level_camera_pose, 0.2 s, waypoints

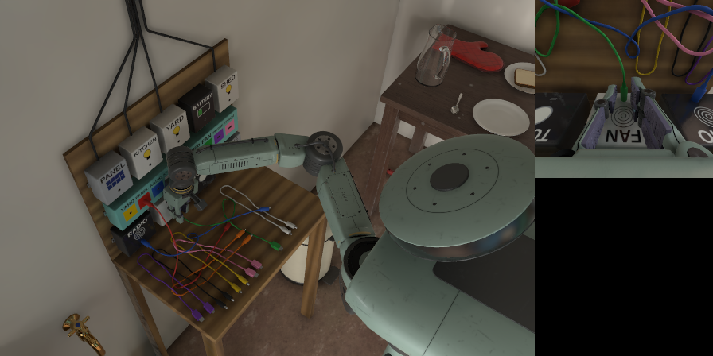R -253 1176 862, -15 98 12, -61 1 -79, 23. Base. Camera 1250, 0 77 64, 100 0 0
R437794466485598512439501421023 B500500500

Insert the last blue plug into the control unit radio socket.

R439783465486598513433500425023
